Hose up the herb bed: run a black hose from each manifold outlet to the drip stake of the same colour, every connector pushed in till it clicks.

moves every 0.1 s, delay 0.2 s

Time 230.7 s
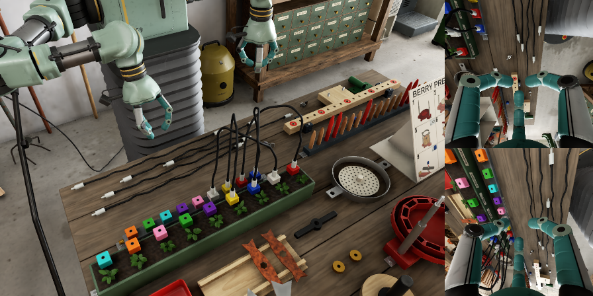C545 R452643412519596482517515597038t500473647i523514647m477514646e372590400 L521628458500600500417500556021t500520632i516491632m484491632e563573511

R459484484500493501500 L442523461500514500500
R459484483500494501500 L442523460499515500500m499500500
R459485483501494501500 L442523461499515501500
R459484483500494501500 L442523461499515501500
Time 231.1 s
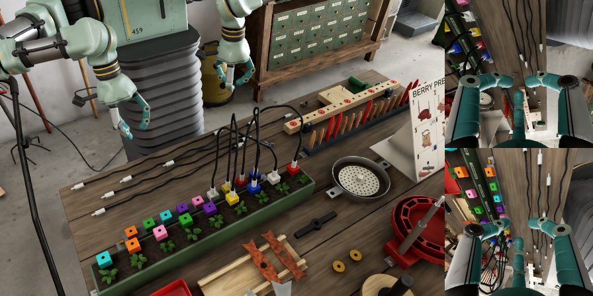C545 R439639407520597483509515598038t500473647i523514647m477514646e356587404 L503635445500600501427500568022t500520633i516490633m484491633e552577491

R460485484500493501500 L443523461499514501500
R460484484500493501500 L443523461499514500500
R460484484500493501500 L445524462499513500500
R460484484500494501500 L448526464499513500500
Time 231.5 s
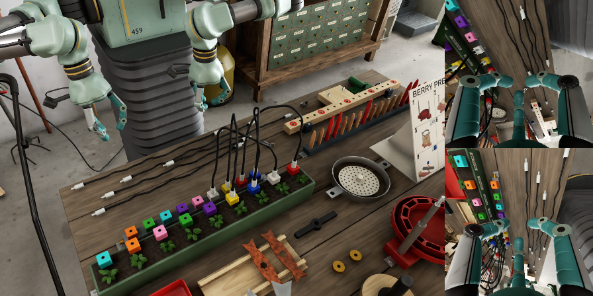C545 R428635402520597485503515599038t500473647i523514647m477514646e346586409 L487642434500600500437500578022t500520633i516490633m483491633e542580478

R460484484500494501500 L459534473500510500500e457527471
R461485485500494501500 L472542482499507500500
R466487487500494501500 L486552492
R473489490 L495557497
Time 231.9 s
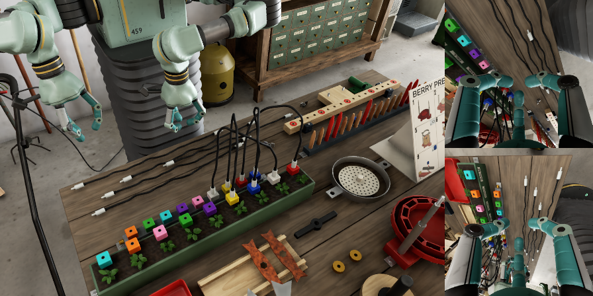C545 R413630395521597487495515599038t500473647i523514647m477514646e332585417 L469652421500600500449500586022t500520633i516490633m483491633e523587464

R483492494500497501500 L499559500
L501559501
L501551501
R500498501500500500500 L500540502
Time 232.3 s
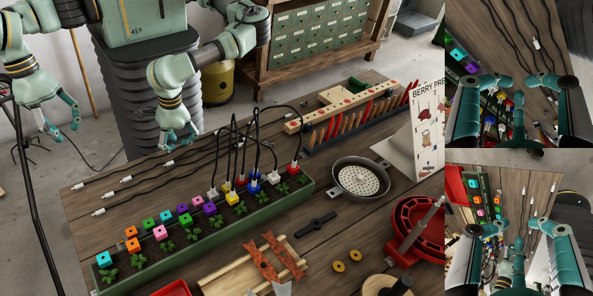C545 R405627392521597488490514598038t500473647i523514647m477514646e328585421 L467669419500600500451500587022t500520633i516490633m483491633e521600463

L500524502
hold
hold
R500499502
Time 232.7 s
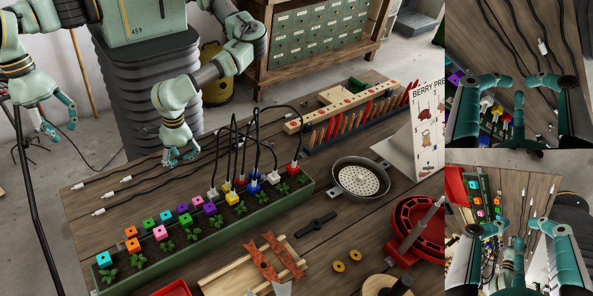C545 R404627391521597488490514598038t500473647i523514647m477514646e328585421 L467682419500600500451500587022t500520633i516490633m483491633e520606464

L501499501
hold
R500499501500499500500 L499501500500501500500
R501498501500497500500 L497506499
R501498501500494501500 L493513497500502500500
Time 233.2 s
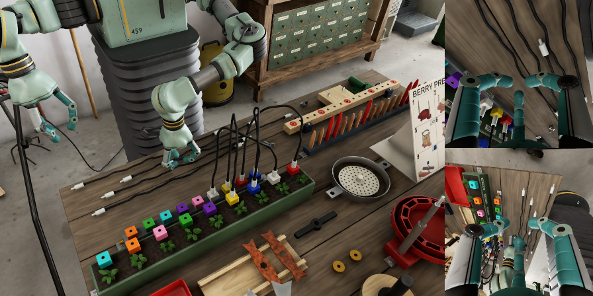C545 R404627391521597488490514598038t500473647i523514647m477514646e327586421 L467683419500600500451500587022t500520633i516490633m483491633e520607464

R501498502500491501500 L489522494500503500500e482520496
R500498502500488502500 L487527493500504500500
R500499502500487501500 L486530492500505500500
R500499501500487502500 L488528494
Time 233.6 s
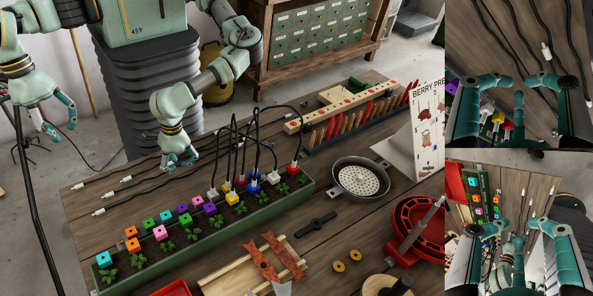C545 R404627391521597490482514597038t500473647i523514647m477514646e328585421 L464689417500600500453500588022t500520633i516490633m483491633e516611462

R501498501500487501500e503496498 L492525496500503500500
R501498501500489501500 L496521498
R501498502500492501500 L498518500
L500515501
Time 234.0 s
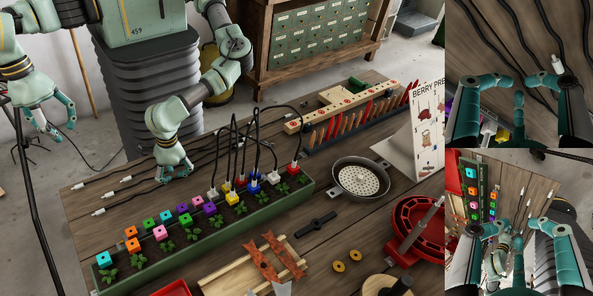C545 R404627391520598492470514594038t500473647i523514647m477514646e328585420 L461696415500600500456500590022t500520633i516490633m483491633e511616462

L500512501
L500508501
hold
hold
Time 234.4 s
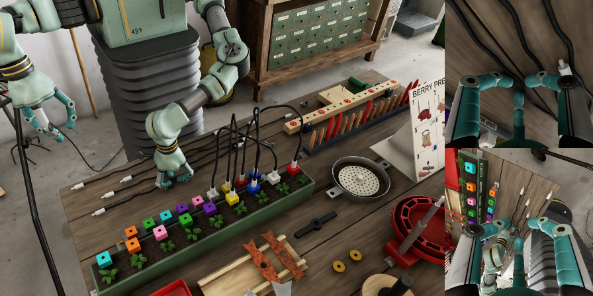C545 R404627392520598494465513593038t500473647i523514647m477514646e329584420 L461702415500600500457500590022t500520632i516490632m483491632e508620462

hold
Lt500495500i496503500m504502500
hold
hold
Lt500497501i497502501m504502501
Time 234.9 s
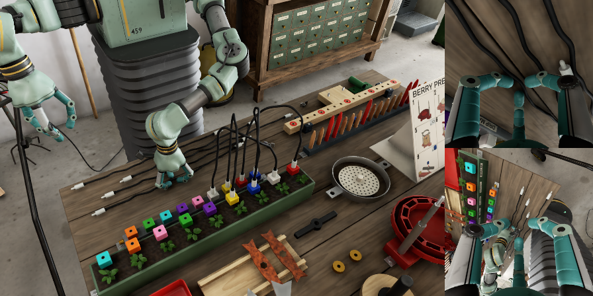C545 R404627392520598494465513593038t500473647i523514647m477514646e329584420 L461702415500600500457500590020t500518632i515491632m484491632e508620462

Lt500497501i497502501
Lt500497501i497502501m504502501
Lt500496500i496502500m504502500
Lt500495500i496503500m504503500
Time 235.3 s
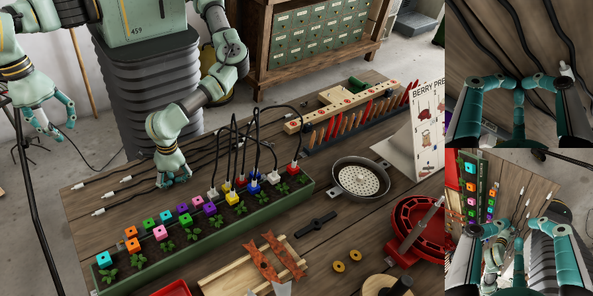C545 R404627392520598494465513593038t500473647i523514647m477514646e329584420 L461702415500600500457500590010t500513632i511493632m488494632e508620462

Lt500497500i495503500m505503500
Lt500500499m501501500
Li495503499
Lt500497498i497502497m503502497
Lt500494497i495503496m507503496
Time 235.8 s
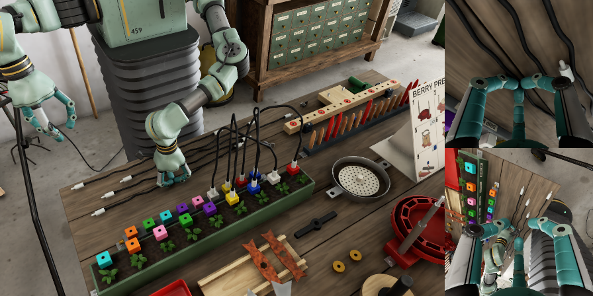C545 R404627392520598494465513593038t500473647i523514647m477514646e329584420 L461701415500600500457500590006t500513633i507495633m490495633e508620462

Lt500491495i492505493m510505493
Li492506493m510506493
hold
hold
hold
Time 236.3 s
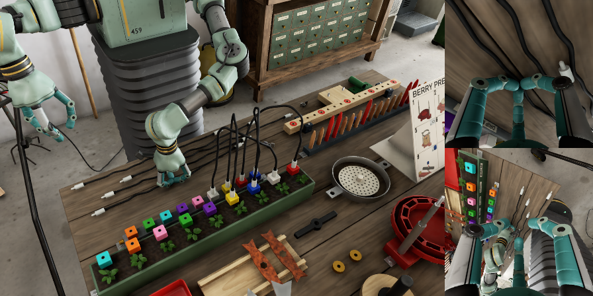C545 R404627392520598494465513593038t500473647i523514647m477514646e329584420 L461702415500600500457500590003t500512632i506495632m493494632e508620462

R500498501500498500500 L502498501
R500498501500495500500 L502494501
R501498501500491501500 L502487502
R501498501500487502500 L502478503
R501498502500485502500 L504465505
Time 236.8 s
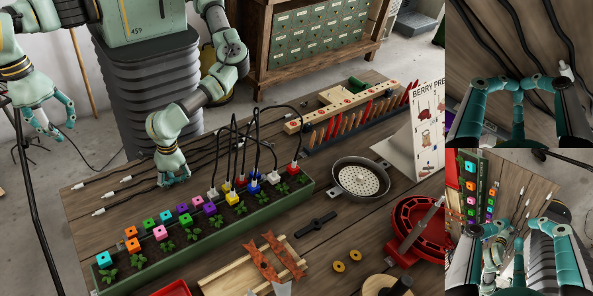C545 R404627391520598495461513591038t500473647i523514647m477514646e329584420 L461701415500600500457500590002t500511632i506495632m494494631e509619462

R500498502500484502500 L507454507
R500499502500484502500 L510445508e521467501
R501499501500484502500 L511441510
R501499501500485502500 L512439510
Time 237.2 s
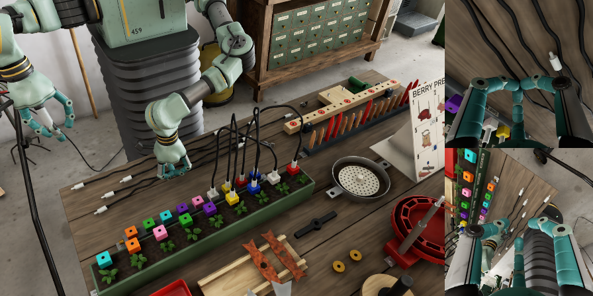C545 R404627391518598498446512584038t500473647i523514647m477514646e330583419 L463689416500600500457500590002t500511632i506495632m495494631e514611462

R501499501500486501500 L512439510
R500498502500489501500 L512438510
R500498502 L513439511
L512438511
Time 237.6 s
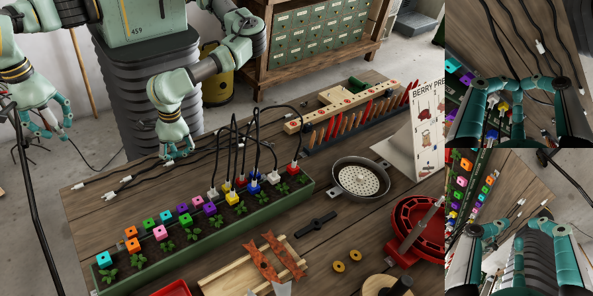C545 R405627391517599501434511574038t500473647i523514647m477514646e331583418 L467671419500600500457500590002t500511632i506495632m495494631e520598463

R501498501500498500500 L514440512500499501500e515462509
R501499501500495501500 L517441514500498502500e519467513
R501499501500491501500 L522445517499497503500
R501499502500486502500 L527448521498496505500
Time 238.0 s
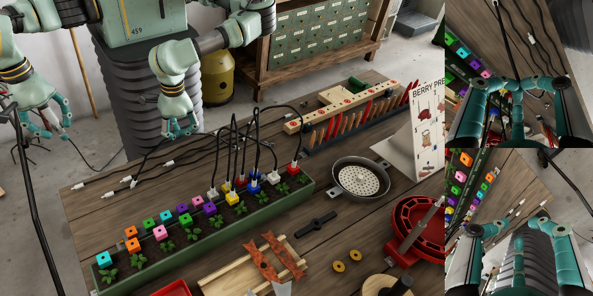C545 R404627391517599501431510572038t500473647i523514647m477514646e331583418 L471652422500600500456500590001t500511632i506496632m495494631e526586466

R503498503500483502500 L530450523497495506500
R512499509500483502500 L533451525497494507500
R524500515500485502500 L534452526497493507500
R540501525500488502500 L534453527497493508500
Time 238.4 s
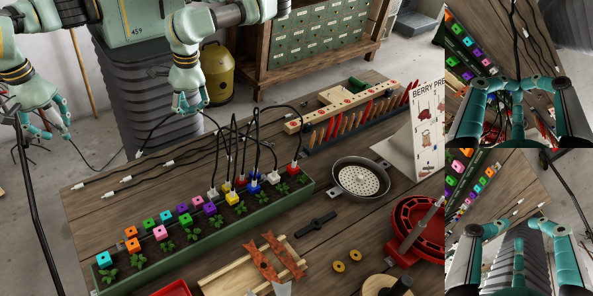C545 R405627392514599504420509560038t500473647i523514647m477514646e333582417 L479636428494600497452500588001t500511632i506496632m495494631e537578475

R553501532500490501500e541492476 L534453527497493508500
R561502537501492501500e548491474 L533455526497494507500
R564502539501493501500e555494473 L531457524497494506500
R564503539500493501500e561496474 L523467519498495505500
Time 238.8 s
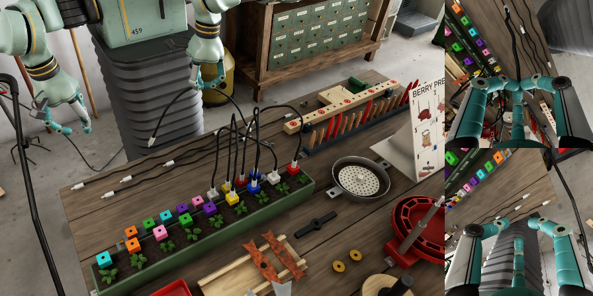C545 R419628400512599506414507550038t500473647i523514647m477514646e344580410 L489622436486599492445499584001t500511632i506496632m495494631e549572488

R562503538500493500500e563498477 L515477513
R553502533500494500500 L507488507
R542501527
R526500518500497500500
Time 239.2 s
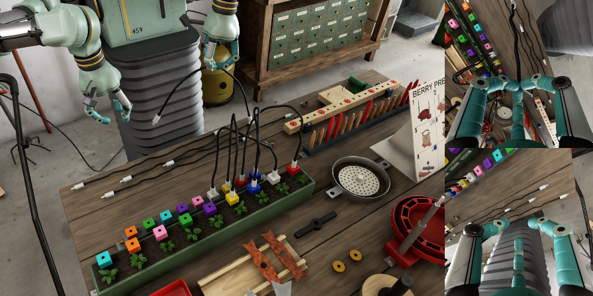C545 R439629412510599507410506543038t500473647i523514647m477514646e363578403 L496613440482598490442498581001t500511632i506496632m495494631e554569496

R513500510
hold
hold
hold
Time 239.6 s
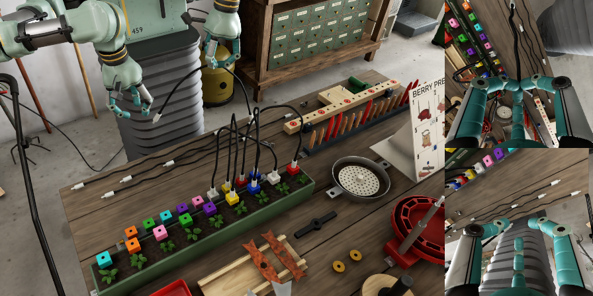C545 R445629416510599507409506541038t500473647i523514647m477514646e370578401 L496613440482598490442498581001t500511632i506496632m495494631e554569496

hold
hold
hold
L501499502
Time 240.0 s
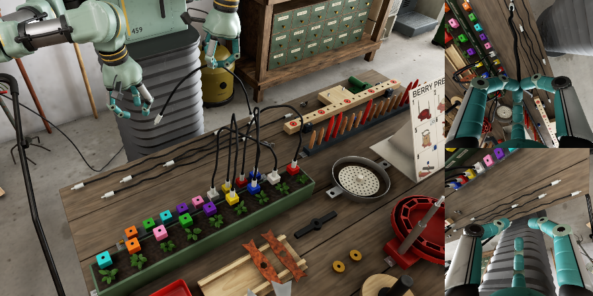C545 R445629416510599507409506541038t500473647i523514647m477514646e370578401 L496613440482598490442498581001t500511632i506496632m495494631e554569496

hold
L501499502
L501499502
hold
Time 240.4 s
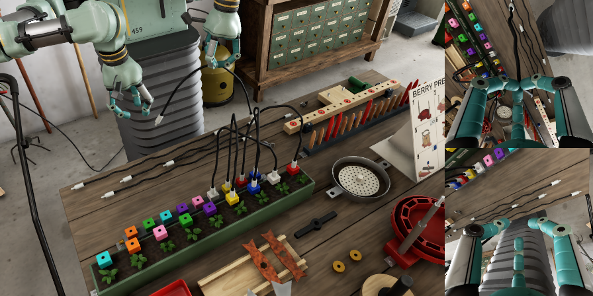C545 R445629416510599507409506541038t500473647i523514647m477514646e370578401 L496613440482598490442498581001t500511632i506496632m495494631e554569496

hold
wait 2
R506498506499504502500
R512498511498508505500
R523497518497513508500
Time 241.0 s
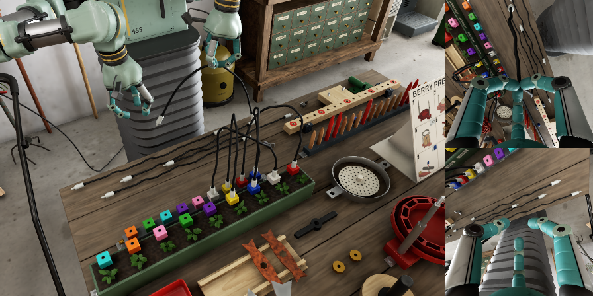C545 R445629416510599507409506541038t500473647i523514647m477514646e370578401 L496613441482598490442498581001t500511632i506496632m495494631e554569496

R530498524496517511500
R533501526496518512500
R531506525496517512500
R522512519497512508500
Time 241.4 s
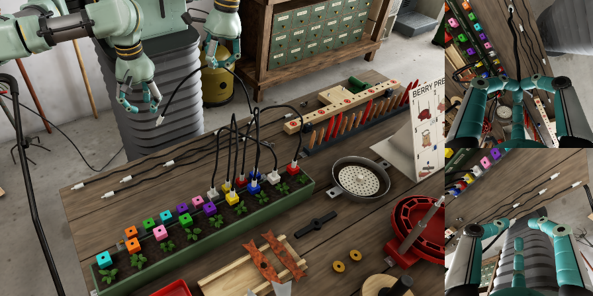C545 R453629422501600503416499555038t500473647i523514647m477514646e385575400 L496613440482598490442498581001t500511632i506496632m495494631e554569496

R513515512498507505500
R505513506
hold
hold
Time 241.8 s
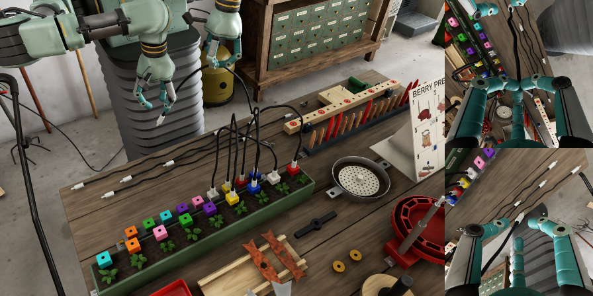C545 R459633426493600501423494564038t500473647i523514647m477514646e397575401 L496613441482598490442498581001t500511632i506496632m495494631e554569496

L499499501
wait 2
R499502502
R499507503500500499500
R499515504
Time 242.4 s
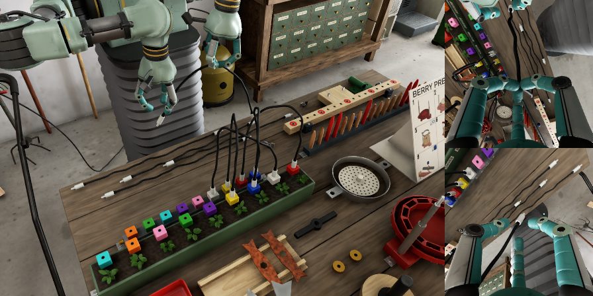C545 R459634426493600501423494564038t500473647i523514647m477514646e397576401 L496613441482598490442498581001t500511632i506496632m495494631e554569496

R498521505499500498500
R498524505
R498524504
R499519503
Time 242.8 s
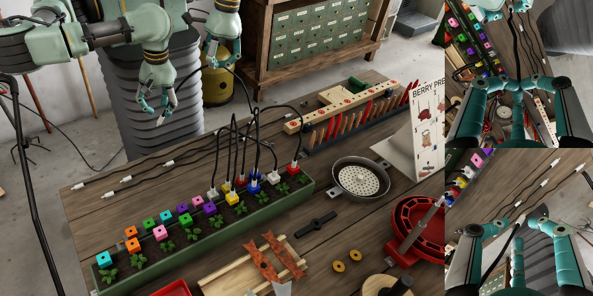C545 R458639427494600500423495564038t500473647i523514647m477514646e397580400 L496613441482598490442498581001t500511632i506496632m495494631e554569496

R499513502
R499507502
hold
hold
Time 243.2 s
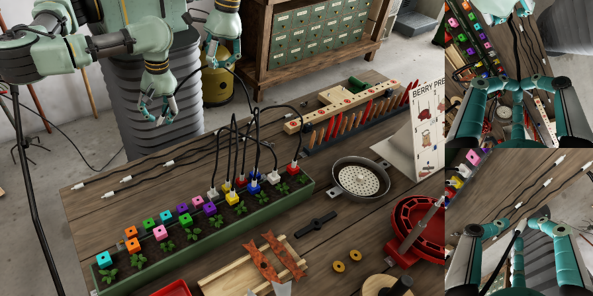C545 R458645428495600500423496564038t500473647i523514647m477514646e397584400 L496613441482598490442498581001t500511632i506496632m495494631e554569496

Rt500505499i496498500m503498500
Rt500512499i490494500m510494500
Rt500509500i492495500m508495500
Rt500508497i490494495m510494495
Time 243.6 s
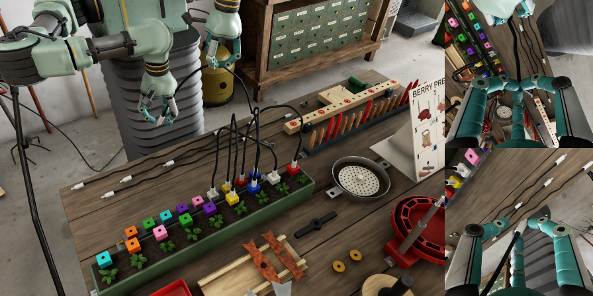C545 R458646428495600500423496564033t500476647i521513647m478513646e397584400 L496613441482598490442498581001t500511632i506496632m495494631e554569496

Rt500502500i497498500m502499500
Rt500507497i491495496m508495496
Rt500517491i479488486m521488487
Rt500526483i469482473m532482474
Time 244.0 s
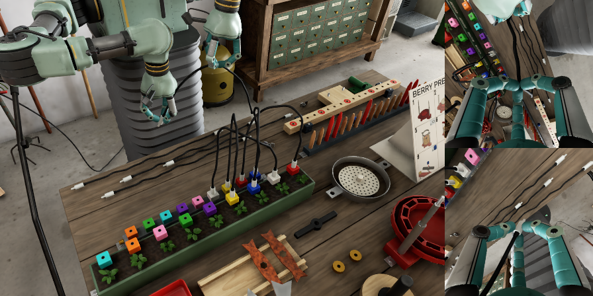C545 R458646428495600500423496564014t500485646i513507645m487508645e397584400 L496613441482598490442498581001t500511632i506496632m495494631e554569496

hold
Rt500525484i470483474m530482474
hold
hold
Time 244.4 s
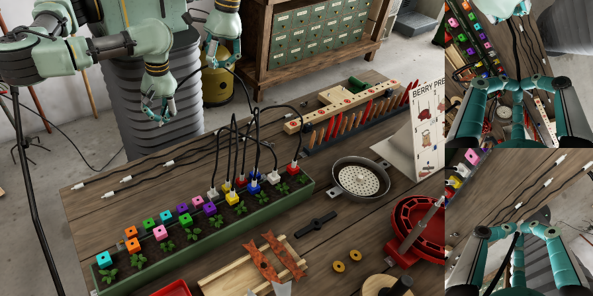C545 R458646428495600500423496564008t500488644i510505644m490507644e397584400 L496613441482598490442498581001t500511632i506496632m495494631e554569496

hold
hold
R499499501
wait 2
R501500493500499497500 L498500496499497502500
R505502483501499495500 L496502490499495504500
R511504468503498492500 L494504481500490507500
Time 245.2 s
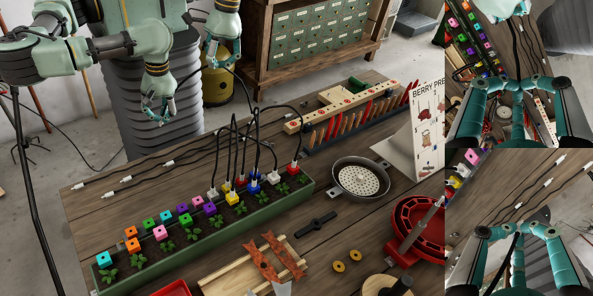C545 R458646428495600500423496564008t500488644i510506644m490507644e397584400 L496613441482598490442498581001t500511632i506496632m495494631e554569496

R515506457505497490500 L491506473500487509500
R518507449505496488500 L490507468500484511500
R519507446505496486500m529481474 L489508466500483511500e492527481
R520507446505496486500 L489508466500483511500e491527481
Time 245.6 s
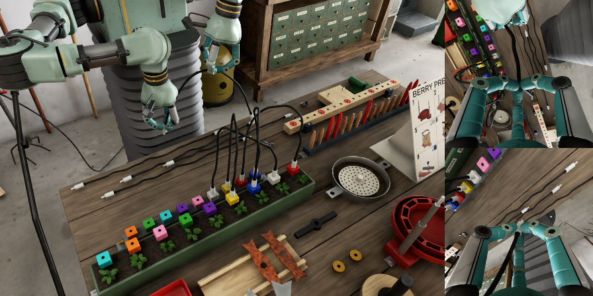C545 R462647418503600503421500562008t500488644i510506644m490507644e393586399 L494615435476596488434493575001t500511632i506496632m495494631e554572494

R521506446505497486500 L489509467500483511500e490526481
R522507446505497487500 L489509468500483511500
R524507447504497488500 L491509470500482511500
R528508451503498491500 L493509474501482510500
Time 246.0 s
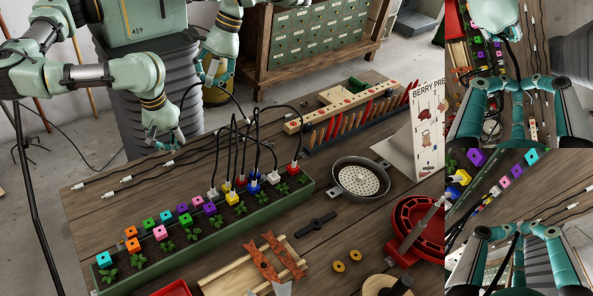C545 R470650399519598511419509559007t500488644i510506644m490506644e388593399 L490618422467593482422483560001t500511632i506496632m495494631e551581487

R534508455501498494500 L496509479503482508500
R539507458 L498510484505482507500
R541507461 L499510488507482506500
R539509465 L499511489507481506500
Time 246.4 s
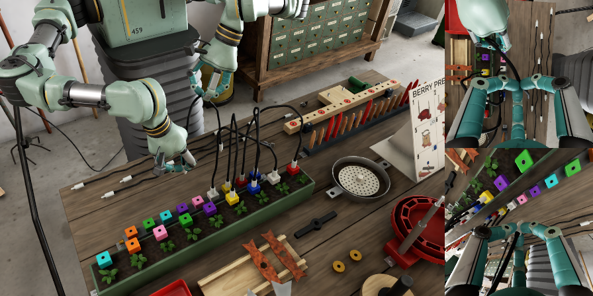C545 R478653386526596514419513557007t500488644i510506644m490506644e394596399 L489621415462590478415475546001t500511632i506496632m495494631e549586485

R533513471 L499511489507481505500
R522518481 L499510489507481505500
R512522490t500525483i469482473m531482473 L499510489507481505500
R504521496 L499510489507482506500
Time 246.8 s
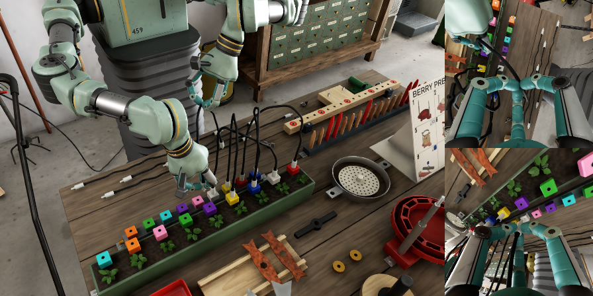C545 R491657374526595514419514557007t500488644i510506644m490506644e415597403 L489625410461589477409466523001t500511632i506496632m495494631e547590482

R500517500 L498511489507482506500
R499511501 L499510489507482506500
L499510490507482505500
R499502502 L499509491506484504500
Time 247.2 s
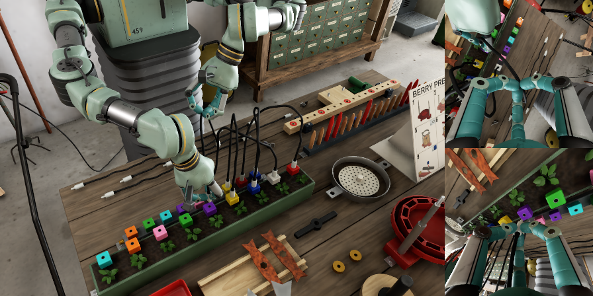C545 R492663372526595514419514557007t500488644i510505644m490507644e418601405 L488628406460588476409459501001t500511632i506496632m495494631e545593480

L499507493505487503500
hold
hold
hold
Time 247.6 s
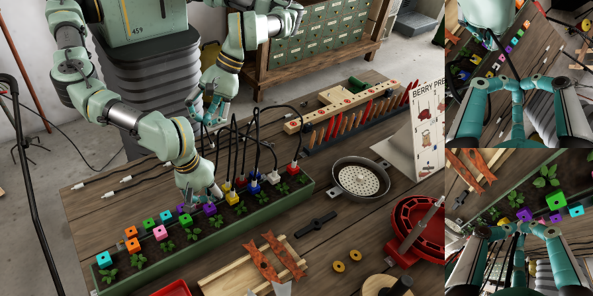C545 R493664372526596514419514557007t500488644i510505644m490507644e419601405 L488631403460588476412456485001t500511632i506496632m495494631e543595479

hold
hold
hold
R499498503
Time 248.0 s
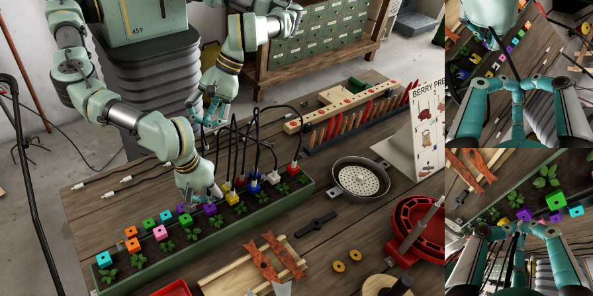C545 R493664372526595514419514557007t500488644i510505644m490507644e419601405 L488631403460588476412455484001t500511632i506496632m495494631e543595479

hold
hold
hold
hold
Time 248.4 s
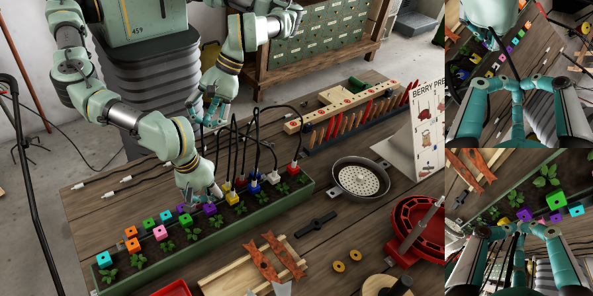C545 R493664372526595514419514557007t500488644i510505644m490507644e418601405 L488631403460588476412456484001t500511632i506496632m495494631e543595479

hold
hold
hold
hold
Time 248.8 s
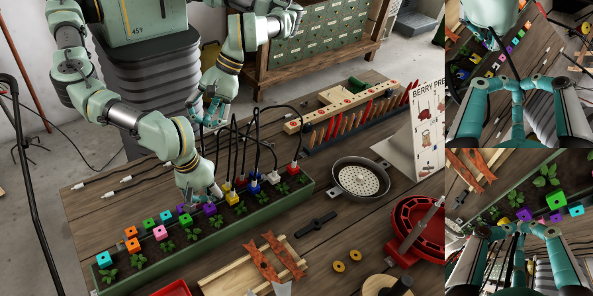C545 R493664372526595514419514557007t500488644i510505644m490507644e418601405 L488631403460588476412456484001t500511632i506496632m495494631e543595479

hold
hold
R499500503500500501500 L500499501501500501500
R499502503500500502500
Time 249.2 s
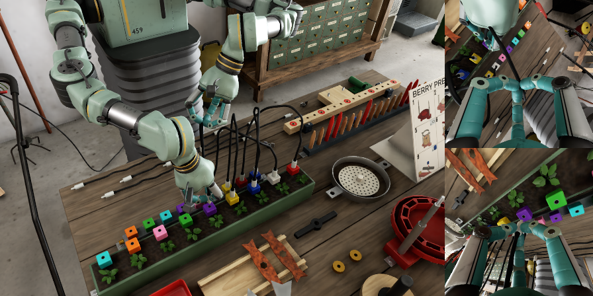C545 R493664372526595514419514557007t500488644i510505644m490507644e418601405 L488631403460588475412456484001t500511632i506496632m495494631e543595479

R499505503
R499508503 L499499502500500500500
R499509503
R499509502
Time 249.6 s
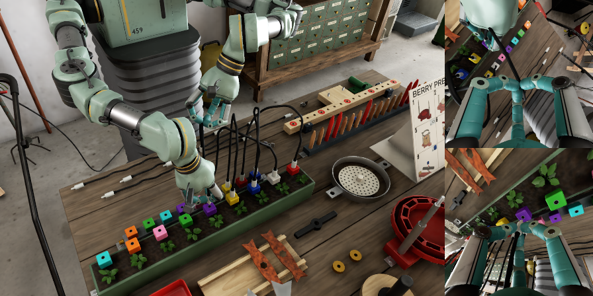C545 R493666373525596514419513557007t500488644i510505644m490507644e420602405 L488631403459588476412455484001t500511632i506496632m495494631e543595479

R499507502
R499506502
hold
hold
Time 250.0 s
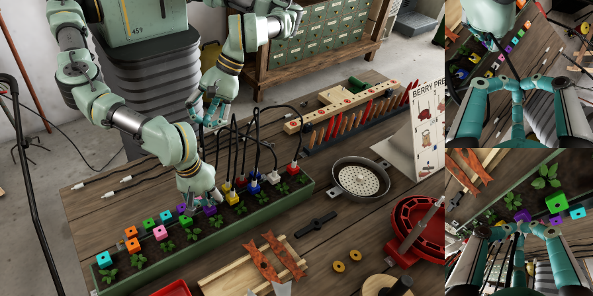C545 R493668372525596514419513557007t500488644i510505644m490507644e420603406 L488632403459588476412455484001t500511632i506496632m495494631e543595479

R499502502500500501500
hold
hold
hold
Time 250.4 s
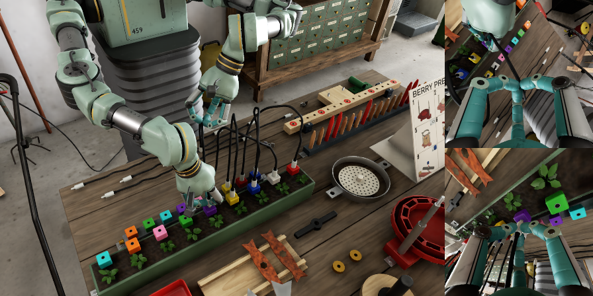C545 R493668372524596514419512557007t500488644i510505644m490507644e421603406 L488631403459588476412455484001t500511632i506496632m495494631e543595479

hold
R499502503 L499502501
R499503503 L500506501
R499505503 L500508501
R499507503 L500507501
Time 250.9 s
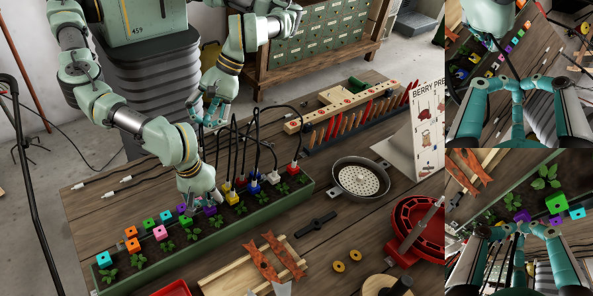C545 R493668372524596514419512557007t500488644i510505644m490507644e421603406 L488632403459588476412455484001t500511632i506496632m495494631e543596479

R499509503 L500504501
R499512504500500500500
R499515504
R498516504
